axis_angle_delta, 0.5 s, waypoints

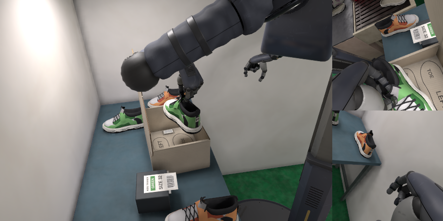R 277 -310 199, 14 0 -99, 99 0 14, 37, tips 15 11 124, 15 83 125, 6 44 74, -10 40 66, -21 39 59. L 369 146 275, 33 -15 -93, 85 -38 36, 2, tips 18 -35 124, 19 -60 125, 6 -45 63, -10 -43 56, -22 -42 51. Base. Camera -106 789 718, 57 -64 -53, -78 -62 -8

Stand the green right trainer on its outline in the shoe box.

right position: 0.0 0.0 0.0; gripper: 3.7; index: 0.0 0.0 0.0; middle: 0.0 0.0 -0.1; ring: 0.0 0.0 0.0; little: 0.0 0.0 0.0
left position: 2.7 -1.5 -1.3; rotation: -0.02 -0.05 -1.00 15.8; gripper: 0.0; thumb: 0.2 -2.2 -0.9; index: 0.1 2.3 -1.1; middle: 0.0 0.0 0.0; ring: 0.0 0.0 0.0; little: 0.0 0.0 0.0
